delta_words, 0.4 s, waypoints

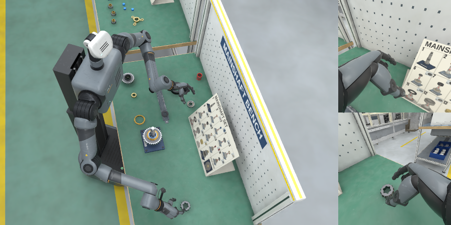R 161 1834 421, 48 75 46, 62 8 -78, 37, tips 17 10 124, 27 83 126, 6 44 73, -13 40 65. L 223 1728 1071, 51 74 -44, -58 -9 -81, 52, tips 16 0 123, 28 -93 125, 6 -43 75, -13 -40 66. Base. Camera 1922, 5 87 48, 100 -6 0

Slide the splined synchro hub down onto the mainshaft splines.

R right 18 down 20 near 18 tipnear 1 ccw 3 open 14t500490499i501509499m500500501r500500501 L right 0 tipaway 0 open 1t499500500i500500500m500500500r500500500 B500500500
